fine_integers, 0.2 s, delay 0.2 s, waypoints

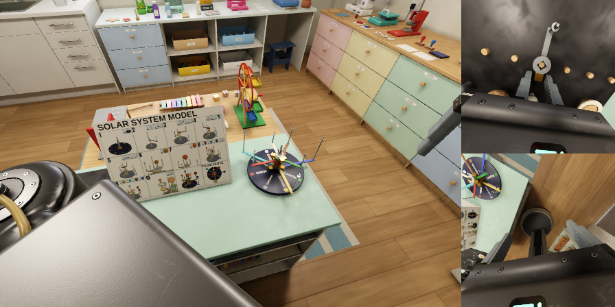R 441 -120 471, 0 0 -100, 0 -100 0, 110. L -29 700 24, 5 7 -100, 77 -64 0, 27. Base. Head 36 48. Camera 114 46 680, 54 39 -74, 59 -81 0
44107,-12031,47136,-31415,5,-9,11000,-2875,69992,2382,-28051,-13215,-1161,2685,0,0,0,6288,8386

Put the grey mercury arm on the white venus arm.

44079,-12042,47145,-31416,2,-8,11000,-2875,69992,2582,-28163,-13155,-1195,685,15,16,-4,6284,8385
